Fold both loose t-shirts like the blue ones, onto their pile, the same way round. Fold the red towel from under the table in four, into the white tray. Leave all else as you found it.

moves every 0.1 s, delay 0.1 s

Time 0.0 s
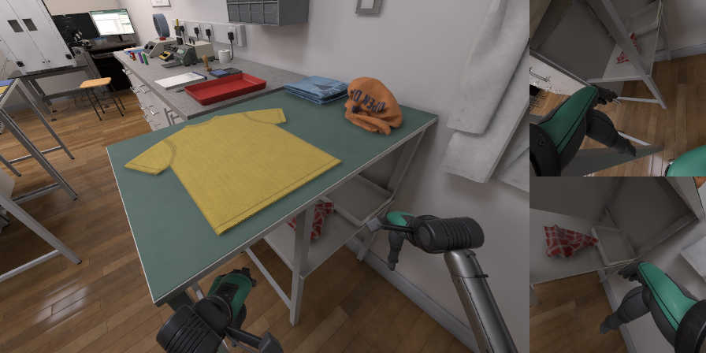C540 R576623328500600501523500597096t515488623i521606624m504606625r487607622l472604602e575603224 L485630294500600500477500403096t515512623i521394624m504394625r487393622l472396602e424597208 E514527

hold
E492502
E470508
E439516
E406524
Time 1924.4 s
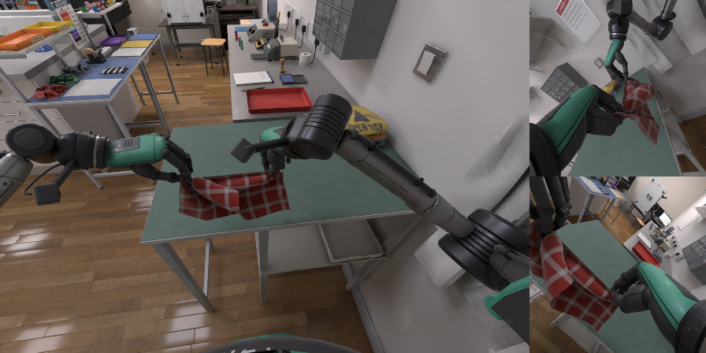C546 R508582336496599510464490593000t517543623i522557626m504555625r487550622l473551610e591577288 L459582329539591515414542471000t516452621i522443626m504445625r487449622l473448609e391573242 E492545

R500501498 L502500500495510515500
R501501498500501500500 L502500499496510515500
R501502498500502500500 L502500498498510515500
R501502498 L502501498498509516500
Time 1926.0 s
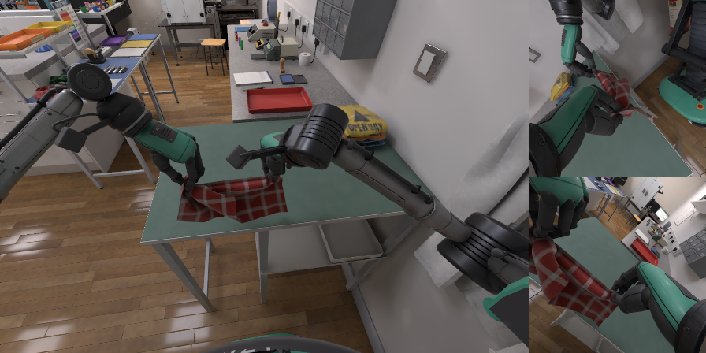C546 R508584334496599510469489594000t517543623i522557626m504555625r487550622l473551610e590578287 L460583328492600500400492501000t516451621i522443626m504444625r487449622l473448609e398564267 E492545

hold
hold
hold
hold
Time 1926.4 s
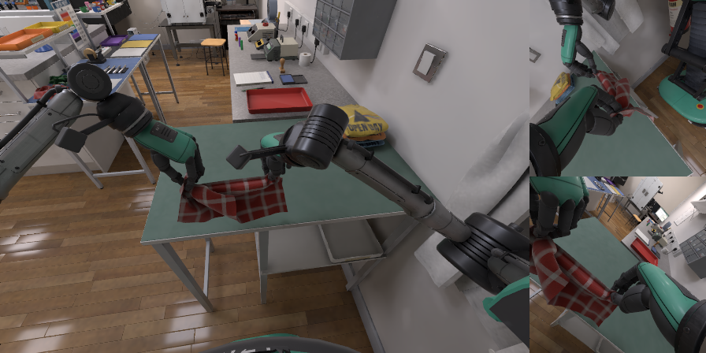C546 R508584334496599510469489594000t517543623i522557626m504555625r487550622l473551610e591578287 L460583328492600500400492501000t516451621i522443626m504444625r487449622l473448609e398564267 E492545

hold
hold
hold
hold
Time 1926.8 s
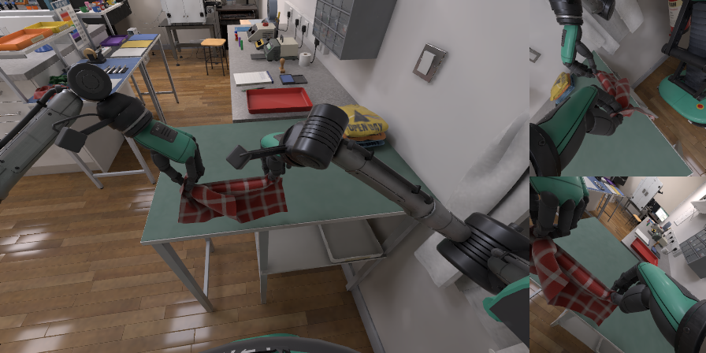C546 R508584334496599510469489594000t517543623i522557626m504555625r487550622l473551610e591578287 L460583328492600500400492501000t516451621i522443626m504444625r487449622l473448609e398564267 E492545

hold
hold
hold
hold
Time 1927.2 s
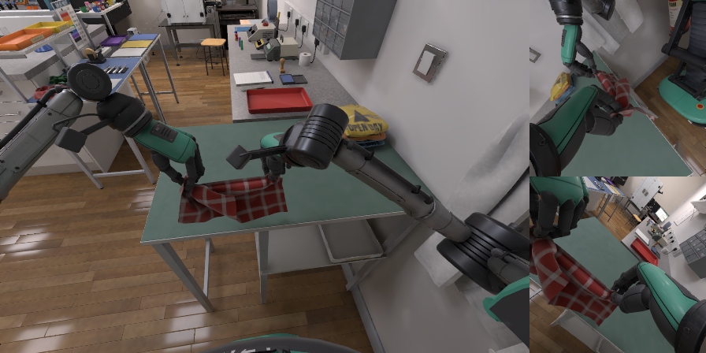C546 R508584334496599510469489594000t517543623i522557626m504555625r487550622l473551610e591578287 L460583328492600500400492501000t516451621i522443626m504444625r487449622l473448609e398564267 E492545

hold
hold
R501500499 L499501498
R502505493501500500500 L500506493500498497500
R503510487502500500500 L500511487500496494500
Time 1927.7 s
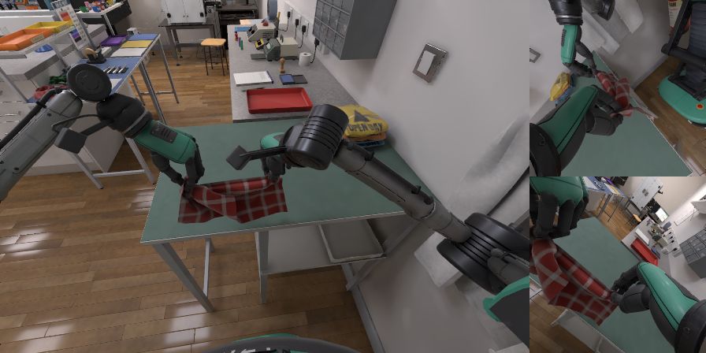C546 R508584334496599510469489594000t517543623i522557626m504555625r487550622l473551610e591579287 L460584327492600501400492500000t516451621i522443626m504444625r487449622l473448609e398564267 E492545

R504513483503501501500 L500513483500495492500
R504513482503500501500 L500513482501495492500
R504513483503500500500 L500513483501495492500e486503472
R504514485503500500500 L500514485500495492500
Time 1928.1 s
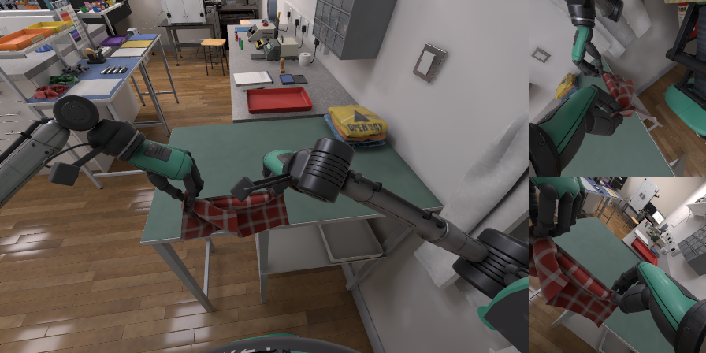C546 R509589327495599514469485594000t517543623i522557626m504555625r487550622l473551610e595581282 L461589321503600501400503494000t516452621i522443626m504444625r487449622l473448609e393568257 E492545

R503518490 L500518489500495491500
R502521494 L499521493501495491500
R501523496500500500500e509500490 L499523495501495492500
R501522498 L499523497501495492500
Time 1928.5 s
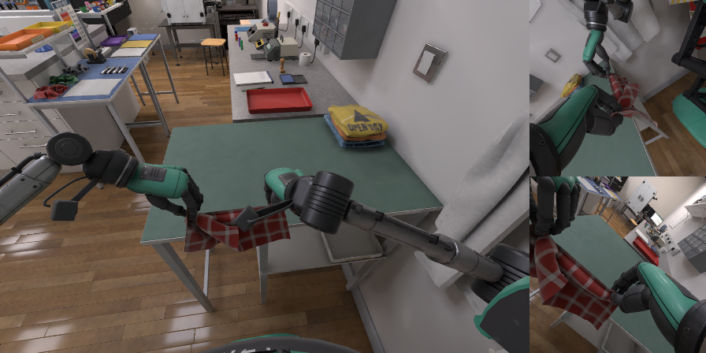C546 R510599323495599516469483594000t517543623i522557626m504555625r487550622l473551610e600582275 L461599316516599503402516486000t516452621i522443626m504444625r487449622l473448609e389570244 E492545

R500520505499500500500 L498520505501496493500
R499517513498500499500 L497516512501497494500
R498516517497500499500 L497515516501497495500
R498516518497500499500 L497516517501497496500
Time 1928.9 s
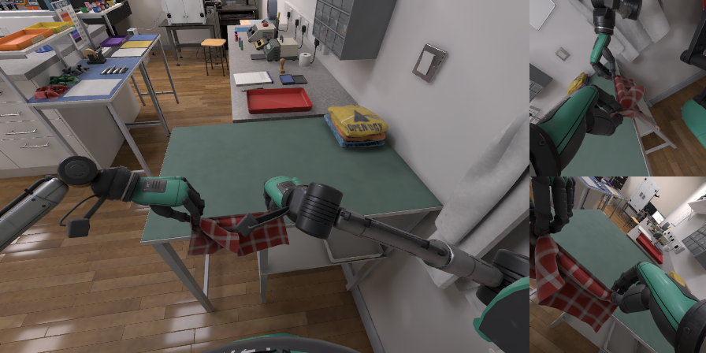C546 R509606326496599514469485594000t517543623i522557626m504555625r487550622l473551610e600582274 L461606320524597505405525482000t516452621i522443626m504445625r487449622l473448609e390572242 E492545

R498515517497500499500 L497516516501498496500
R498515517497500499500 L497515516501498495500
R498515520497500499500 L497514518501497495500
R498516522496500499500 L496515521502496496500
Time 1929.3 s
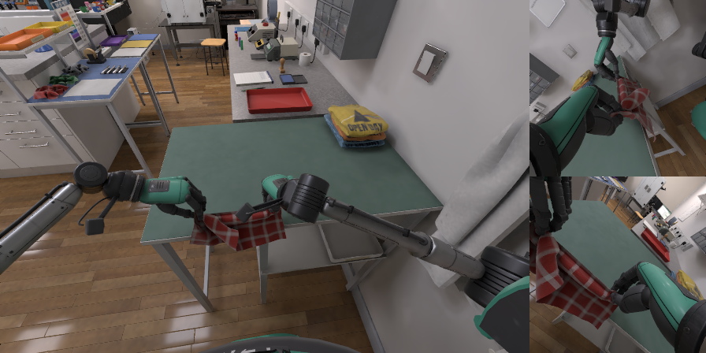C546 R508613335497600509469491595000t517543623i522557626m504555625r487550622l473551610e596584277 L459613328532595507408532479000t516452621i522443626m504445625r487449622l473448609e395578244 E492545

R497516524496500499500 L496515522502496496500
R497515524496500499500 L496515522501496496500
R497512520497500499500 L497511519501497496500
R498509517498500499500 L497508515501497497500
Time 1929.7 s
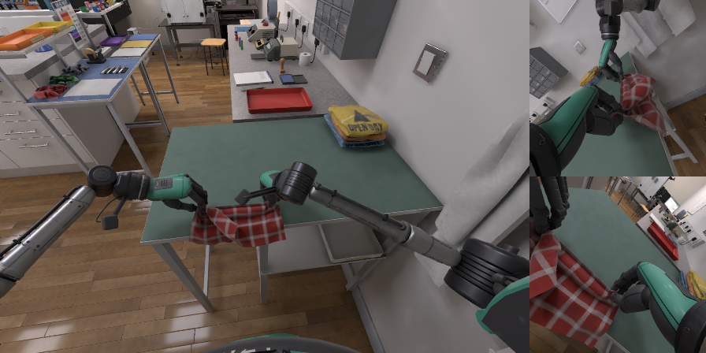C546 R507619343499600503469497595000t517543623i522557626m504555625r487550622l473551610e592584279 L458619337537593510411538475000t516452621i522443626m504445625r487449622l473448609e399581247 E492545

R498508515498500499500 L497506513501497497500
R499507513 L498506512502498497500
R500504508499500500500 L499504508
hold
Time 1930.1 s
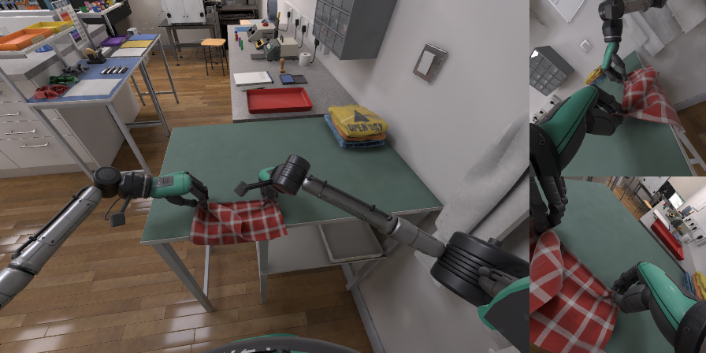C546 R506623349500600500469500595000t517543623i521557626m504555625r487549622l473551610e588584283 L457622343541590513414543473000t516452621i522443626m504445625r487449622l473448609e404583251 E492545

hold
R500500500
R500500500
hold
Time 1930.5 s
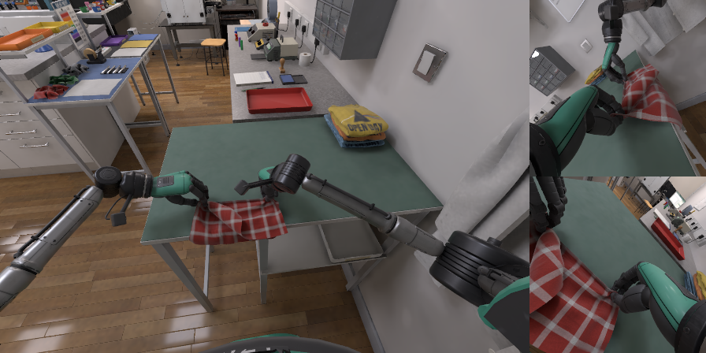C546 R506623349500600500469500595000t517543623i521557626m504555625r487549622l473551610e588584283 L457622343540591514414543473000t516452621i522443626m504445625r487449622l473448609e404583251 E492545

hold
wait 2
R503489496501503500500e504497501 L502490496500499500500
R505479492502507500500e505496501 L504480492500498500500
R505476490502508500500 L504476490
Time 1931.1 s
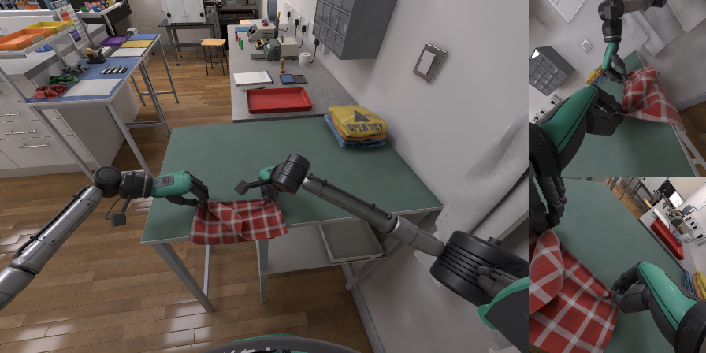C546 R506621348500600500470500596000t517543623i521557626m504555625r487550622l473551610e588584283 L458621342540591514414542472000t516452621i522443626m504445625r487449622l473448609e403583250 E492545

R505476490502508501500 L504477490500498500500
R505476491502508501500 L505478491
R506476491502507500500 L505478491499499499500
R507477489503507500500 L506478489500498499500e489491492
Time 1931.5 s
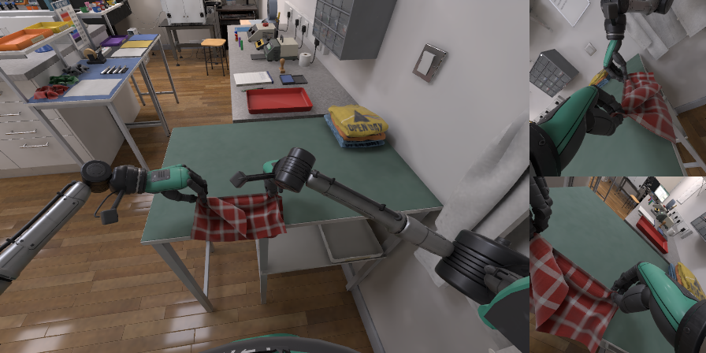C546 R509609344499600504484496599000t517543623i521557626m504555625r487549622l473551610e590583283 L460609338540591515414542470000t516452621i522443626m504445625r487449622l473448609e398580246 E492545

R509478487504507500500 L509478486500498499500
R511478485504507499500 L510478485500499498500
R511478484504507499500 L509478485501499498500
R510479485503507500500 L509479485501498498500
